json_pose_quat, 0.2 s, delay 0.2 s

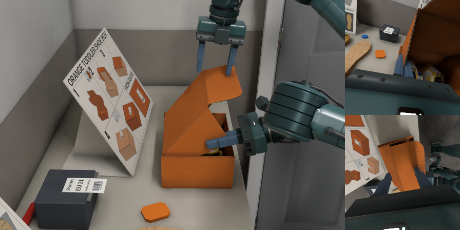R 474 -217 261, 11 2 -99, -99 -8 -11, 62. L 471 -85 128, 96 10 -28, 11 -99 1, 1. Base. Camera 476 757 655, 9 -87 -48, -99 -11 0
{"right": {"position": [0.474, -0.217, 0.261], "rotation": [0.045, -0.735, 0.676, -0.035], "gripper": 0.062}, "left": {"position": [0.471, -0.085, 0.128], "rotation": [0.027, -0.798, -0.047, -0.600], "gripper": 0.001}, "base": [0.000, 0.000, 0.000]}

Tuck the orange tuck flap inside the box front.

{"right": {"position": [0.483, -0.217, 0.210], "rotation": [0.015, -0.736, 0.677, -0.007]}, "left": {"position": [0.471, -0.084, 0.127], "rotation": [0.026, -0.804, -0.047, -0.593], "gripper": 0.000}}
